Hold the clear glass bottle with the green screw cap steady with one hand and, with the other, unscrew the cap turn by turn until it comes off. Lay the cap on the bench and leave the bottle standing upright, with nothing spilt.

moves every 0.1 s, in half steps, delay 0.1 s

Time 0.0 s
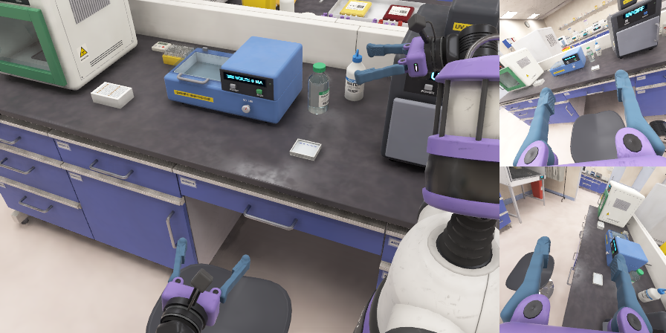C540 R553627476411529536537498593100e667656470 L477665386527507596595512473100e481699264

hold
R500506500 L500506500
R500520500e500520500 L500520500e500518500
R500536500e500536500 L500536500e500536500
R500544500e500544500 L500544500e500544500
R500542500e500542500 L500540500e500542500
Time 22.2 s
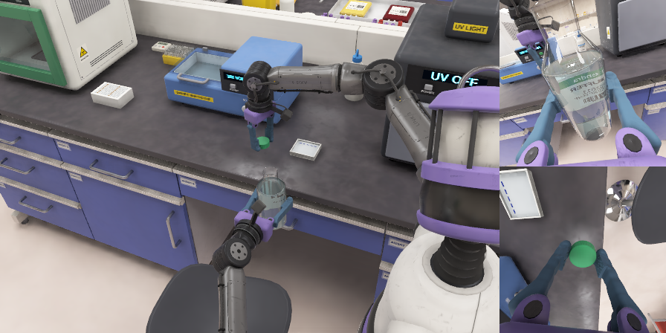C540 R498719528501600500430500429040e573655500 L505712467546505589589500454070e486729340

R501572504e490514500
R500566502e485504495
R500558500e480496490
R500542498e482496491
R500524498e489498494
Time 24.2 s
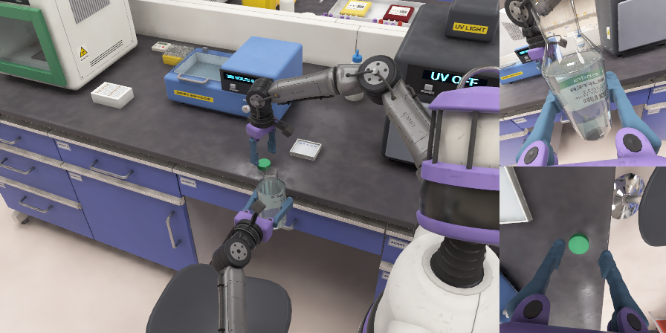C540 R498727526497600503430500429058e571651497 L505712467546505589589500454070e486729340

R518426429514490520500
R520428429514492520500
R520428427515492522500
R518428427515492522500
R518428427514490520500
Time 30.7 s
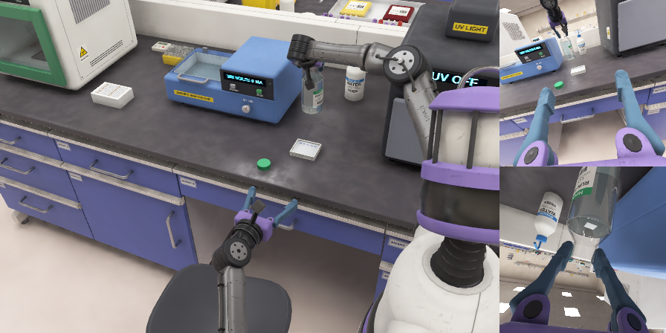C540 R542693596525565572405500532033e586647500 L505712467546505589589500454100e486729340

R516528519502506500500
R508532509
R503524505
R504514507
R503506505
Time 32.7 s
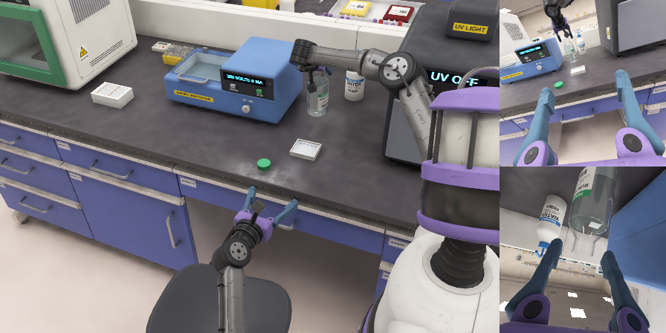C540 R545698598528564572407500536066e584651502 L505712467546505589589500454100e486729340

R483444456
R484448458
R487456464
R491468473
R495478485
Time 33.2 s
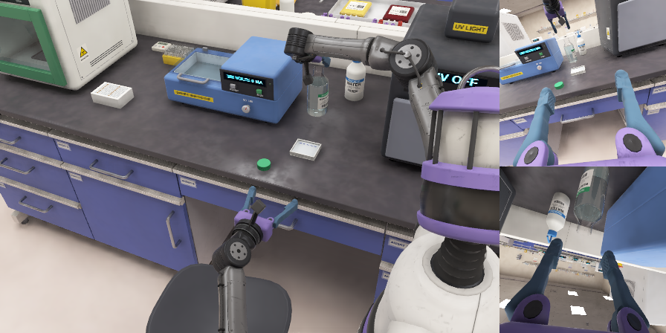C540 R541684587528564572407500536066e588642498 L505712467546505589589500454100e486729340

R496488493
R497496496
hold
hold
hold
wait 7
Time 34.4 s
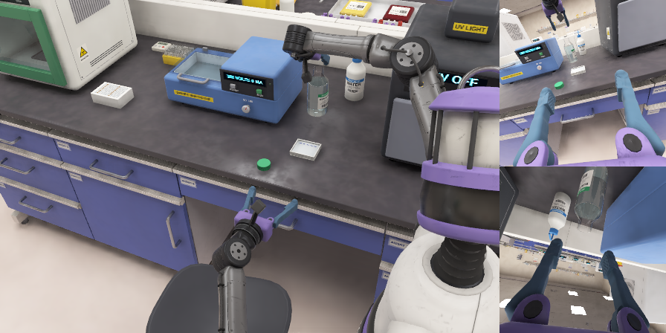C540 R540682585528564572407500536066e588640497 L505712467546505589589500454100e486729340

hold
hold
hold
hold
hold
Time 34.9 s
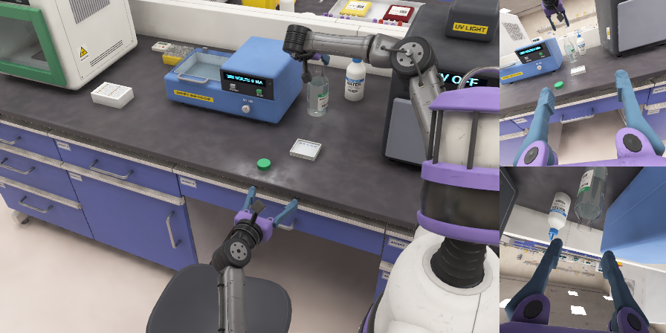C540 R540682585528564572407500536066e588640497 L505712467546505589589500454100e486729340

done
